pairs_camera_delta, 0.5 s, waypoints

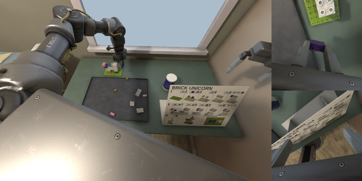R 456 -69 411, 0 52 85, 92 33 -20, 110. L -112 -207 796, 0 52 85, 52 -73 45, 30. Head 23 58. Camera 701, 0 -52 -85

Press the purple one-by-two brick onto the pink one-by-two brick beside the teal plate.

R: position x=+0 y=+0 z=+0 | L: position x=-89 y=-41 z=+8 rotation rx=-0.2 ry=-14.7 rz=-23.6 grip=-6
